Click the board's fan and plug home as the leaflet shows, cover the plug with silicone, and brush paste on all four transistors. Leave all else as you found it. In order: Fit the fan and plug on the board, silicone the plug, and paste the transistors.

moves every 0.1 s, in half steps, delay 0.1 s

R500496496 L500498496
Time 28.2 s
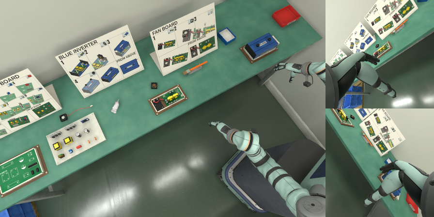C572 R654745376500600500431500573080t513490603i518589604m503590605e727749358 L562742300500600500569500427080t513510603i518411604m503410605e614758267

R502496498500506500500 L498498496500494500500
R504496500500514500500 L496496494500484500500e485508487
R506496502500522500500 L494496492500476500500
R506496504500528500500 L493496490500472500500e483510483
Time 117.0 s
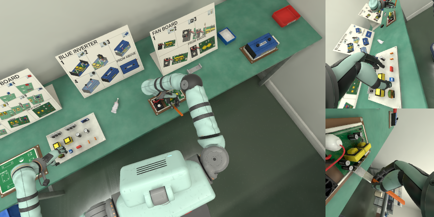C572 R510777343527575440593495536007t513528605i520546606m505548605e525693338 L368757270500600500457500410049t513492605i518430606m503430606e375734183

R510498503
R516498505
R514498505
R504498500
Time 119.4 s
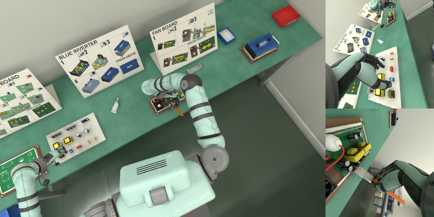C572 R511777344527575440593495536007t512528605i519546606m506548605e525692338 L368758270500600500457500410049t513492605i518430606m503430606e375734183

R502498500
hold
R502498498
R496498496
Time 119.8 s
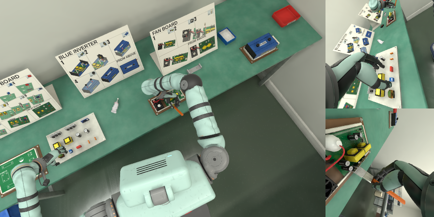C572 R511777344527575440593495536007t512528605i519546606m506548605e525692338 L368757270500600500457500410049t513492605i518430606m503430606e375734183

R494498494
R500496498
R510496505
R516498507
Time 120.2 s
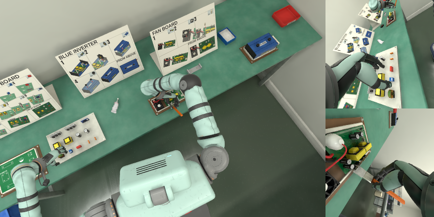C572 R510777343527575440593495536007t512528605i519546606m506548605e524692337 L368758270500600500457500410049t513492605i518430606m503430606e375734183

R514498505
R504498500
R494498494
R490498491
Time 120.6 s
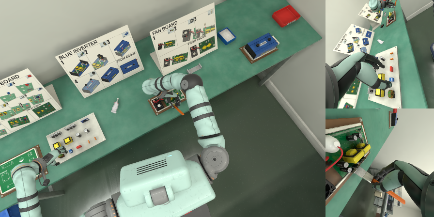C572 R511777344527575440593495536007t512528605i519546606m506548605e525692338 L368757270500600500457500410049t513492605i518430606m503430606e375734183

R490496493
R500496498
R510498503
R514500497
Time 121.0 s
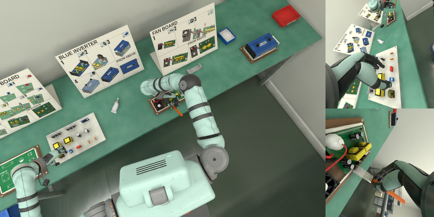C572 R510777343527575440593495536007t512528605i519546606m506548605e524692337 L368758270500600500457500410049t513492605i518430606m503430606e375734183

R515500489e514504505
R524498493
R536494504
R539494510
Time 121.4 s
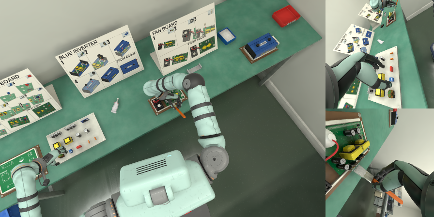C572 R514777342527575440593495536007t512528605i519546606m506548605e528692338 L368758270500600500457500410049t513492605i518430606m503430606e375734183

R537496512
R524498507
hold
hold
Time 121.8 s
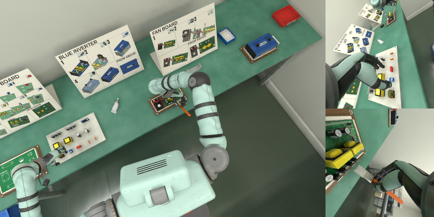C572 R520777345527575440593495536007t512528605i519546606m506548605e533691339 L368757270500600500457500410049t513492605i518430606m503430606e375734183

hold
R502500506506498506500
R501504514507496510500i499489495m499496498
R501500514506498506500
